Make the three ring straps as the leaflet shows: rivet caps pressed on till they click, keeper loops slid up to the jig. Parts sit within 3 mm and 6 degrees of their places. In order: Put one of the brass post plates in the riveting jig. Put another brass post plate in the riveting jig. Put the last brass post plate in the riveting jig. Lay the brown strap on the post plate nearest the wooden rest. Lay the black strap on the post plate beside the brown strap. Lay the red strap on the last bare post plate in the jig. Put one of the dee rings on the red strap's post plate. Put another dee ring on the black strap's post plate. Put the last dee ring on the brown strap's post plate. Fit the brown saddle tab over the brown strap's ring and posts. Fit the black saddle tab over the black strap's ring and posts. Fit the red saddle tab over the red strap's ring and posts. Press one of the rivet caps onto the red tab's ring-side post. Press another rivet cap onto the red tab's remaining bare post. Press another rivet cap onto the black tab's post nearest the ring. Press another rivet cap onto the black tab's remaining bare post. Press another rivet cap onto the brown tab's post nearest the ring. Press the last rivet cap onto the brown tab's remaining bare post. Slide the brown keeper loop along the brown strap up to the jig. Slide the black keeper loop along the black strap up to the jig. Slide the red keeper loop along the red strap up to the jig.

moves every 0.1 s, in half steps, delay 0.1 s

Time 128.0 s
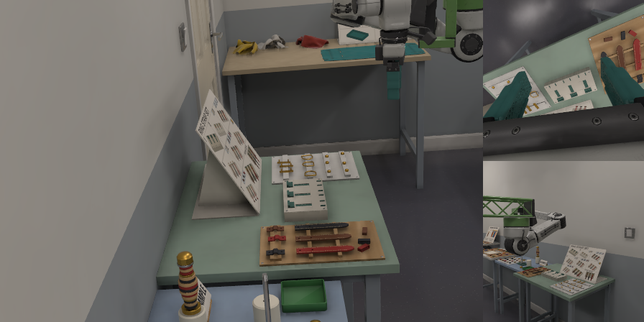C521 R585622660500600500473500404094e570578739

hold
B500502500
B499507500
B497515500
B496522500
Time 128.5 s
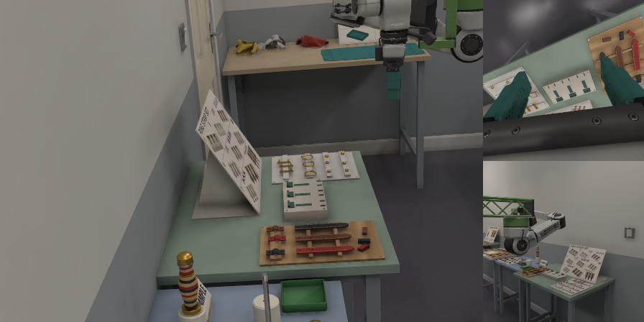C521 R585622657500600500473500404094e570578738

B495528501
B494534501
B493540500
B493544501
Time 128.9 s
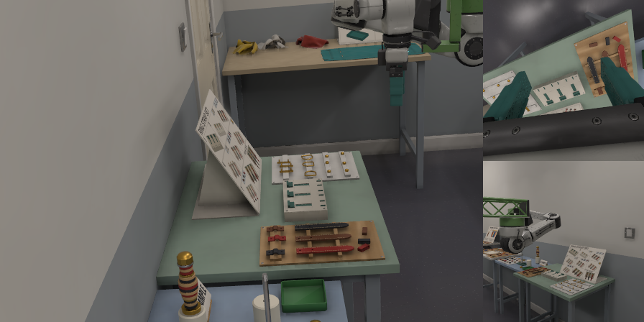C521 R584622643500600500473500404094e569578725

B492547501
B491549501
B491551501
B492551501
